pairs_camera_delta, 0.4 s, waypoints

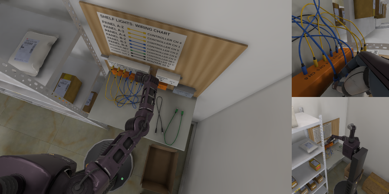R -22 -127 1004, 24 -29 93, -97 -7 23, 0, tips 13 34 104, 13 52 106, 6 38 53, -9 36 47, -18 35 43. Base. Camera 1977, 1 -33 -94

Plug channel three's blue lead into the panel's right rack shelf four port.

position x=+2 y=-9 z=+2 rotation rx=-0.1 ry=-1.1 rz=-2.7 grip=+1 thumb thumb_x=+2 thumb_y=+22 thumb_z=-10 index index_x=+5 index_y=-24 index_z=-11 middle middle_x=+0 middle_y=+0 middle_z=+0 ring ring_x=+0 ring_y=+0 ring_z=+0 little little_x=+0 little_y=+0 little_z=+0 | base forward=+0 left=+0 turn_left=+0.0
